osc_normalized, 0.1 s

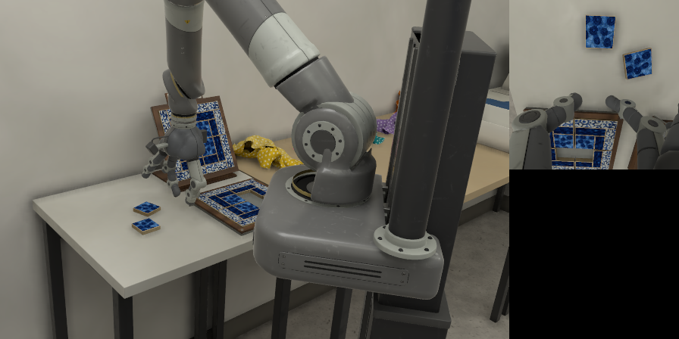R 414 -329 871, 0 0 -100, 78 -63 0, 36, tips 0 -31 176, 30 124 157, 0 29 178, -30 124 157. Base. Camera 53 917 1482, 14 -91 -39, -98 -17 6

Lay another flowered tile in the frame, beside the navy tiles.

[0.115, 0.119, -0.031, -0.002, 0.002, 0.005, 0.51, 0.000, 0.000, 0.000, 0.000, 0.000, 0.000, 0.000, 0.000, 0.000, 0.000, 0.000, 0.000, 0.000, 0.000, 0.000]
